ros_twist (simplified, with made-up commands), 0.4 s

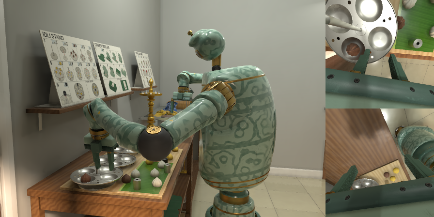R 304 -462 194, 6 17 -98, -96 27 -1, 110. L 473 295 105, -1 -22 -98, -99 11 -1, 44. Base. Camera 73 1203 448, 20 -97 -14, -98 -20 1

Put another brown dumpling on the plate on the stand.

right_twist: {linear: {x: 0.000, y: 0.000, z: 0.000}, angular: {x: 0.00, y: 0.00, z: 0.00}}
right_gripper: {position: 0.110}
left_twist: {linear: {x: -0.139, y: -0.157, z: -0.016}, angular: {x: 0.12, y: -0.01, z: 0.01}}
left_gripper: {position: 0.044}
cmd_vel: {linear: {x: 0.000, y: 0.000}, angular: {z: 0.000}}
